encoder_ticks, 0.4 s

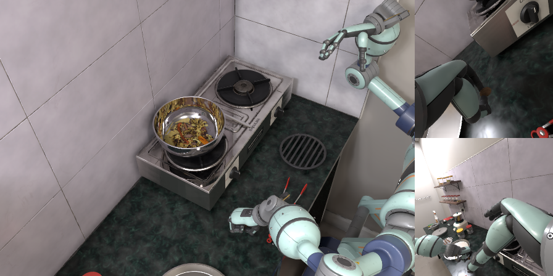R joints 100 18 -11 99 86 -101 68, 389 -63 535, -13 78 -61, 87 38 31, 96, tips 15 -12 123, 21 106 124, 4 106 125, -13 107 122. L joints -23 126 18 128 -111 51 -106, 490 337 78, -1 12 -99, -99 -11 -1, 2, tips 17 -34 106, 18 -58 108, 6 -44 68, -10 -41 61. Torso joints 253. Camera 155 1006 1382, 37 -55 -75, -85 -53 -3
3181,2247,1921,3172,3025,902,2824,96,15,-12,123,21,106,124,4,106,125,-13,107,122,1789,3482,2251,3500,780,2633,844,2,17,-34,106,18,-58,108,6,-44,68,-10,-41,61,253

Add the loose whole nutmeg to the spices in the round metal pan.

3181,2247,1921,3172,3025,902,2825,96,15,-12,123,21,106,124,4,106,125,-13,107,122,1871,3440,2202,3481,814,2656,790,0,17,-34,105,18,-55,107,6,-44,68,-10,-41,61,253
